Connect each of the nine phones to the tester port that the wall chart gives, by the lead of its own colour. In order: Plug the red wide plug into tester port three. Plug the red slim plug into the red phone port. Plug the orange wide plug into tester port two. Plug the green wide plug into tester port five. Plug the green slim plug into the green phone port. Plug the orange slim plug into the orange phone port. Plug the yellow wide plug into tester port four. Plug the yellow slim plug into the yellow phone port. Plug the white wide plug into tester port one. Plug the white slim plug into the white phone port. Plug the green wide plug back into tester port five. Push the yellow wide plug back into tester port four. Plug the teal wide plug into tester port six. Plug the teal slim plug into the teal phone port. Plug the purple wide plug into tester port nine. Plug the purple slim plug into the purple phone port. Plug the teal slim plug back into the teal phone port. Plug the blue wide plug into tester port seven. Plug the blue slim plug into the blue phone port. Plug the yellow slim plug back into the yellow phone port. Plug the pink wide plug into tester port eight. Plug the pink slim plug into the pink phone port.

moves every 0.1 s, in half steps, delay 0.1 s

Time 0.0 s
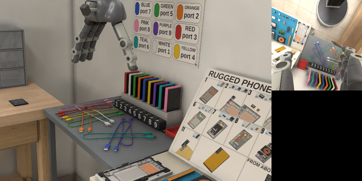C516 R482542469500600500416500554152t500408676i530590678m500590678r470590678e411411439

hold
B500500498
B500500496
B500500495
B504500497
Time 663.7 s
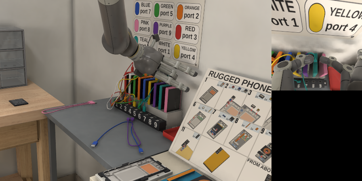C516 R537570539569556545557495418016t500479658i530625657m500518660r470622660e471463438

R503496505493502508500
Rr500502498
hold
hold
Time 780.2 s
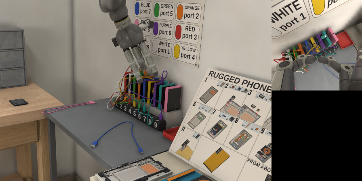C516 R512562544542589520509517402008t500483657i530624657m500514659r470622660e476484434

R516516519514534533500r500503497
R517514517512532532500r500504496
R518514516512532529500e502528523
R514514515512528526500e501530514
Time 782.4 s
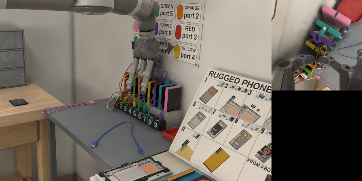C516 R519576553511597523458526413008t500483657i530624657m500514659r470624657e476497445

hold
Rm500496501
Rt500504500m500495500
Rt500504500m500495500
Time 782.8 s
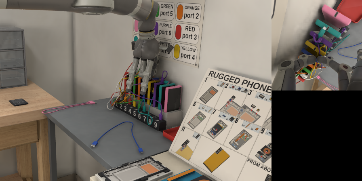C516 R519576553511597523458526413000t500487657i530624657m500510660r470624657e476497445

Rm500495500
Rt500504500m500495500
Rt500505500m500495499
Rt500501499m500497498
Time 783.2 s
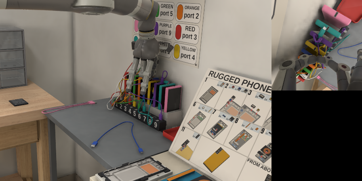C516 R519576553511597523458526413000t500489659i530624657m500508662r470624657e476497445

Rt500503497i500497503m500494496r500497502
R499498502i500494505r500495505
R497490503t500503498i500493506r500493506
R495482506i500492506r500492506
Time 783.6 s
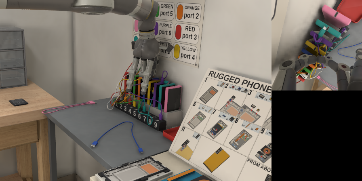C516 R518576553511597523458526413000t500489659i530620660m500508661r470621660e476497445

R495480506i500492506r500495504e498496499
R495480506r500496503
R495480506i500496503r500496503
R496482505r500497502
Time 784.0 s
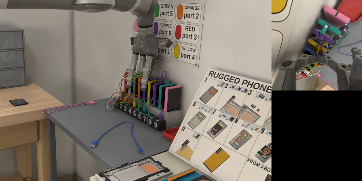C516 R517571555511597523458526413000t500489659i530612667m500507661r470614666e476495446

hold
Rr500499501
R500500500r500499501
hold
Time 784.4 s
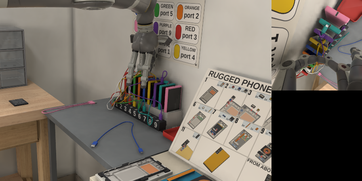C516 R517570555511597523458526413000t500489659i530611668m500508661r470612667e476494446

Ri500499500r500501499
hold
Ri500499501r500501499
Rr500498501
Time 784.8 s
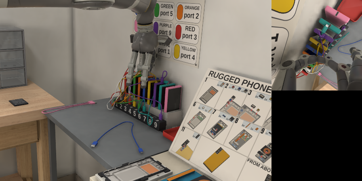C516 R517570555511597523458526413000t500489659i530610668m500508661r470612667e476494446

Rt500504498i500499501m500493497r500497502
R496494502i500497502m500492496r500495503
R493486505t500505497i500496502r500494504
R492480506i500495503m500492495r500494504
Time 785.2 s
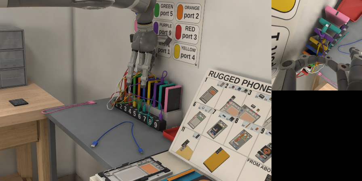C516 R516569555511597523458526413000t500489659i530608669m500507662r470608669e476493446

R491480508i500494503r500494503
R489480506i500494503r500496502
R490480505i500494503r500496502
R492478503i500494503r500495502
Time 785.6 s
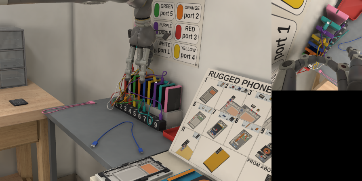C516 R514565557511597523458526413000t500489659i530601673m500507662r470602673e476490447

R492478503i500495502m500491495r500495502
R492480503i500496502r500495502
R490480502e500494500
R490478502
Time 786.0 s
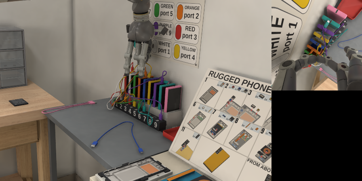C516 R513560557511597523458526413000t500489659i530596676m500507662r470596676e475487447

R493480502
R496486502
Rt500506496m500491494
hold
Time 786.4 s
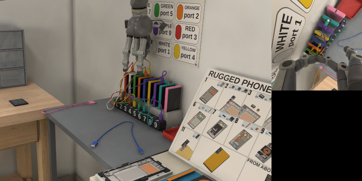C516 R511556558511597523458526413000t500489659i530595676m500507662r470595676e475485447

hold
hold
hold
hold
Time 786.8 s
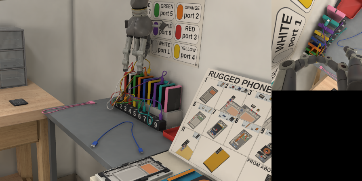C516 R511556558511597523458526413000t500489659i530595676m500507661r470595676e475485447

R478496492497508503500
R453492484493516505500
R440490478490520505500
R439494476489522506500e494466498
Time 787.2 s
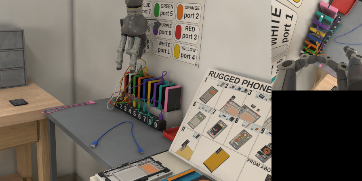C516 R504555555511598519450522416000t500489659i530595676m500507661r470595676e475482446

R441504476489524506500e494472500
R443514475489526509500
R445526472490530512500
R452538470488530514500
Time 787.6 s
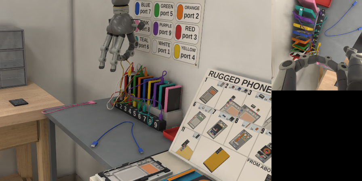C516 R491557549508599510433513427000t500489659i530595676m500507661r470595676e474474445

R455548469488530514500e499502507
R458550469488532514500e500506506
R459548468490530512500e502506501
R462546470491528511500
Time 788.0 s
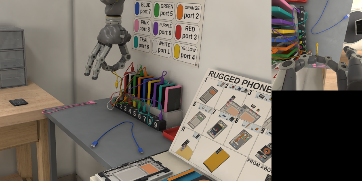C516 R481568542500600501417500445000t500489659i530595676m500507661r470595676e473473446

R471544475492524512500
R479542479495518509500
R484542479496516507500
R487544478498516509500e508528488
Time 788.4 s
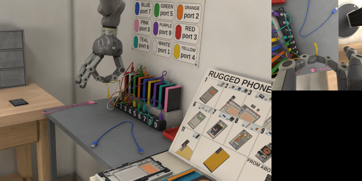C516 R475578537493600497409492460000t500489659i530595676m500507661r470595676e474475446

R490544481498516509500e509534487
R491544479496514507500
R491546479496514507500
R490546481499514507500
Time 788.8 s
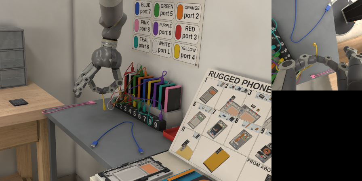C516 R473588532486599496405485472000t500489659i530595676m500507661r470595676e475481444

R490544487499514507500
R494540492499510504500e504530498
R496536502499506502500
R497534510
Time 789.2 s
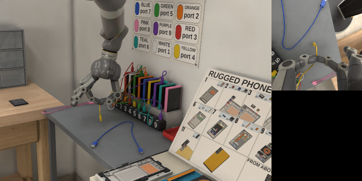C516 R471598530481598496404481481000t500489659i530595676m500507661r470595676e476487443

R497530516
R497528516
R497528516
R498530517
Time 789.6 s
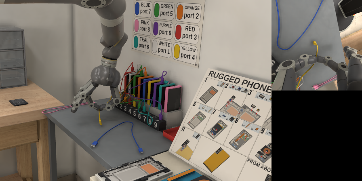C516 R470604533481598496404481481000t500489659i530595676m500507661r470595676e476492447

R498530517e498530514
R498528517
R497528516
R498526514
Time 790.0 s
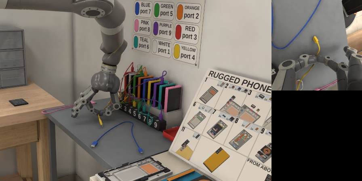C516 R470611537481598496404481481000t500489659i530595676m500507661r470595676e475498451

R498516509
hold
hold
hold
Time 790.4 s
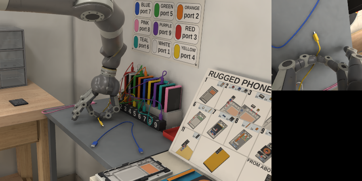C516 R470614538481598496404481481000t500489659i530595676m500507661r470595676e475500454

hold
hold
hold
hold
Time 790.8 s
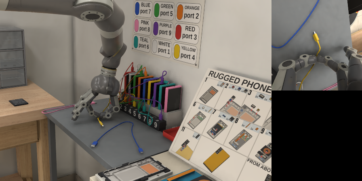C516 R469614538481598496404481481000t500489659i530595676m500507661r470595676e475500454

hold
hold
hold
hold
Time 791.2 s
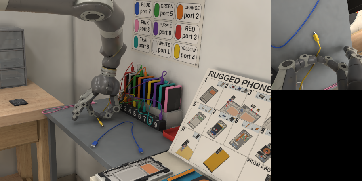C516 R469614538481598496404481481000t500489659i530595676m500507661r470595676e475500454

hold
hold
hold
hold
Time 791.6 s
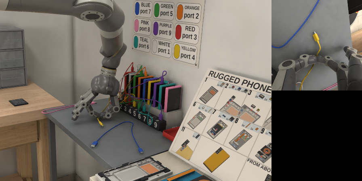C516 R469614538481598496404481481000t500489659i530595676m500507661r470595676e475500454

hold
hold
hold
hold
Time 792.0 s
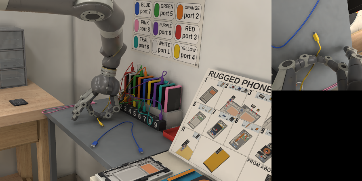C516 R469614538481598496404481481000t500489659i530595676m500507661r470595676e475500454

hold
hold
hold
hold
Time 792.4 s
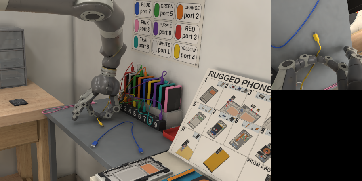C516 R469614538481598496404481481000t500489659i530595676m500507661r470595676e475500454

hold
hold
hold
hold
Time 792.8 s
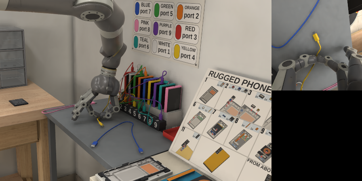C516 R469614538481598496404481481000t500489659i530595676m500507661r470595676e475500454

hold
hold
hold
hold
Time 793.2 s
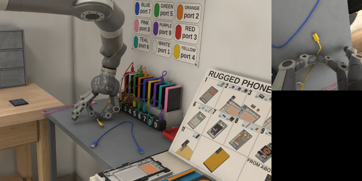C516 R469614538481598496404481481000t500489659i530595676m500507661r470595676e475500454

hold
hold
hold
hold
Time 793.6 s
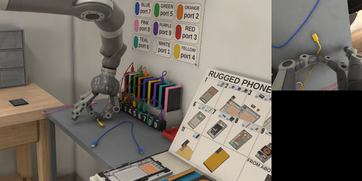C516 R469614538481598496404481481000t500489659i530595676m500507661r470595676e475500454

hold
hold
hold
hold
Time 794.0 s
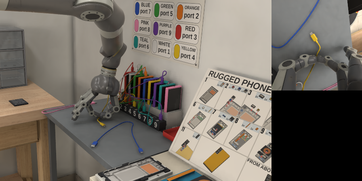C516 R469614538481598496404481481000t500489659i530595676m500507661r470595676e475500454

hold
hold
hold
hold
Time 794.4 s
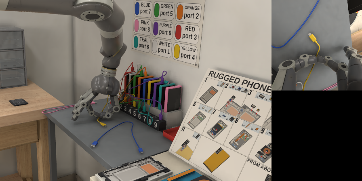C516 R469614538481598496404481481000t500489659i530595676m500507661r470595676e475500454

hold
hold
hold
hold
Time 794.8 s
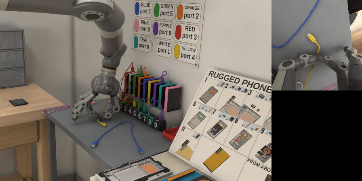C516 R469614538481598496404481481000t500489659i530595676m500507661r470595676e475500454

hold
hold
hold
hold
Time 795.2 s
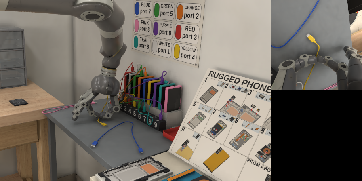C516 R469614538481598496404481481000t500489659i530595676m500507661r470595676e475500454

hold
hold
hold
hold
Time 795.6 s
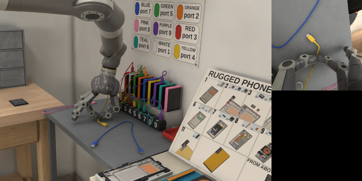C516 R469614538481598496404481481000t500489659i530595676m500507661r470595676e475500454

Rt500505497i500502499m500492495r500502499
Rt500499498i500513493m500499497r500513494
Rt500493499i500524485m500508498r500520489
Rt500491499i500521486m500511499r500521487
Rt500491500i500516489m500511500r500515489
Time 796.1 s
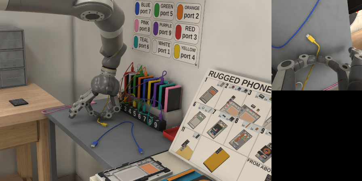C516 R469614538481598496404481481001t500486657i530611667m500510659r470610668e475500454

Rt500495500i500509493m500506500r500511491
Ri500506496m500502500
hold
hold
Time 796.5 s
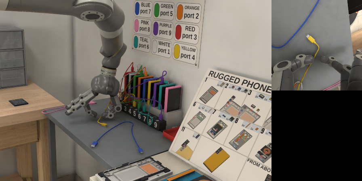C516 R469614538481598496404481481015t500480657i530623659m500518660r470624658e475500454

Rr500501499
R500492500498494499500
R499476502494482498500
R500464503488472495500
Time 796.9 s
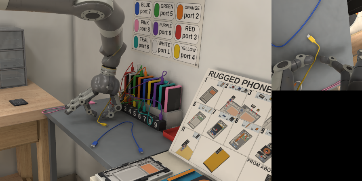C516 R470612538482598495404481478016t500479657i530624657m500519660r470625657e475499454

R500460503485468493500
R502458501485464490500e487468536
R507458498486458485500e488472532
R512458495486454483500
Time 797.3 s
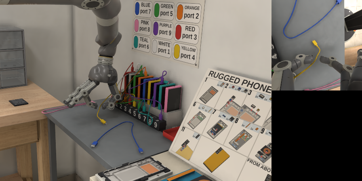C516 R470603538492598481412484455016t500479657i530625657m500519660r470625657e473493462

R512458495484452481500
R514456496486450480500
R514456496486448480500e487464518
R515458492486448480500e490468512
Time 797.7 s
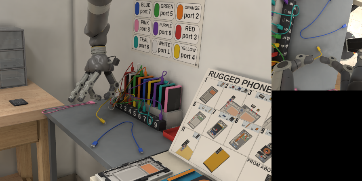C516 R474594537516595473434490426016t500479657i530625657m500519660r470625657e470484467

R516460490486450480500e491468508
R519460490489452480500e494468498
R520462489493452478500e501468477
R522462487498450475500e506472466
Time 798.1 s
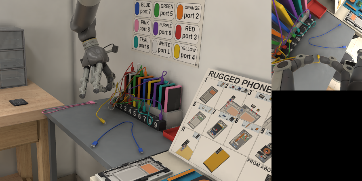C516 R478584535541588475466490407016t500479657i530625657m500519660r470625657e468477468

R523464485500450476500
R526466485501450477500
R530470484504450477500e515488431
R533476481505450478500e519500413
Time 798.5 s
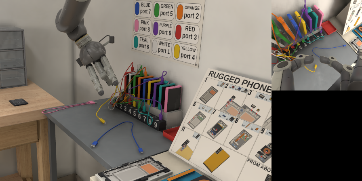C516 R485576532562579496503493400016t500479657i530625657m500519660r470625657e470470458

R537482479508450478500e518506399
R541492480510450479500e516516390
R542504478511454481500
R542512478513460485500
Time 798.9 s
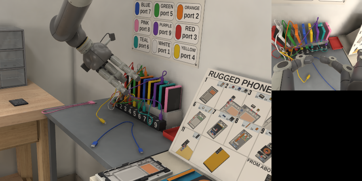C516 R493573529570567526539494408016t500479657i530625657m500519660r470625657e474471437

R537516482512466489500
R529514485509474492500e496524431
R515510492e498518459
hold
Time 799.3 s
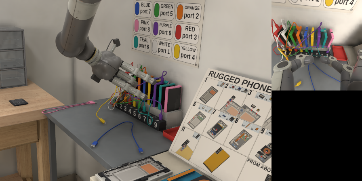C516 R500575526567559545559496419016t500479657i530625657m500519660r470625657e474476418

R501502498500500500500
hold
R504506501
R518522507498498499500t500502500i500498502m500497499r500498502
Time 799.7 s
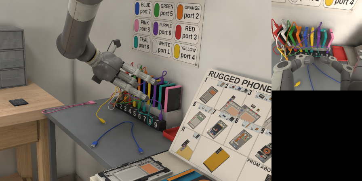C516 R501576525566559546559496419016t500479657i530625657m500519660r470625657e474477416

R529540512497496497500t500503500i500501500m500498500r500499500
R537550516496496499500t500502499i500499501m500498499r500499501
R541552514496496499500t500499500i500500499m500501500r500500499
R539552515496496499500t500501499i500499501m500498499r500502498
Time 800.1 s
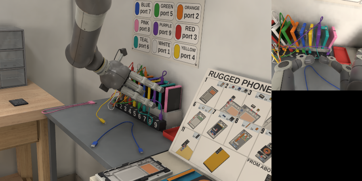C516 R508585528566559546561494421012t500481657i530623658m500516659r470622660e475481420

R538552514496496499500t500503499i500498502m500495498r500498501e507538516
R532546512497496497500i500494504m500494498r500495504
R526538509497496497500t500499501i500503497m500501501r500505495
R519530508t500499501m500503502r500506495
